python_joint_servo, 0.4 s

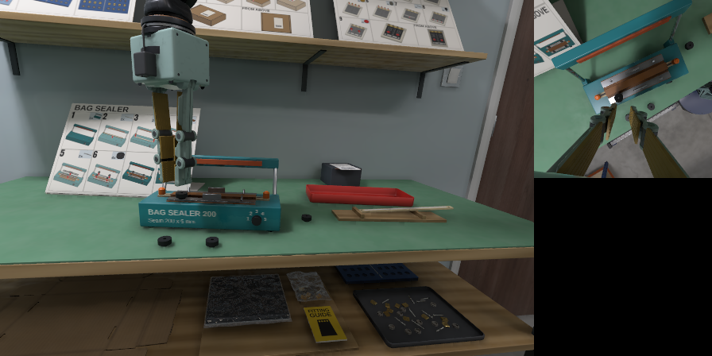R joints 33 32 104 0 44 97, 654 -405 131, 0 0 -100, -77 64 0, 33. Torso joints 25. Base. Camera 541 101 237, -14 -96 -23, -99 13 4
arm.servo_j([0.577, 0.565, 1.814, 0.003, 0.762, 1.689])
arm.gripper.move(0.033)
torso.move(0.025)
base.move(0.000, 0.000, 0.000)

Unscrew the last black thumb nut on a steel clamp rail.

arm.servo_j([0.610, 0.577, 1.790, 0.001, 0.770, 2.191])
